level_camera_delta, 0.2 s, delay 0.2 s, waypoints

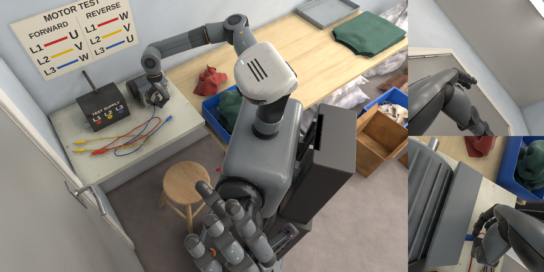R -233 941 804, -54 77 -34, 82 58 1, 0, tips 15 37 108, 24 52 110, 6 44 67, -13 42 60. L 6 303 117, -57 -58 58, -18 78 60, 96, tips 17 13 122, 29 -106 123, 6 -107 125, -18 -107 121. Base. Camera 986, -1 83 56, 100 1 0

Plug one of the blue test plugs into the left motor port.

R487500519501500501501t502506497i500493496m500500501r500500501 L499500501500500500500t500500500i500500500m500500500 B500500499
